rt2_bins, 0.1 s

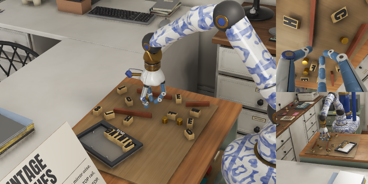R 562 -60 65, 4 -3 -100, -15 -99 2, 25, tips 0 -38 147, 10 6 147, -10 6 147. Base. Camera -111 1139 988, 44 -72 -54, -87 -50 -5

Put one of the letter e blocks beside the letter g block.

0 117 110 129 127 129 94 210 128 128 128 128 128 128 128 128 128 128 128 128
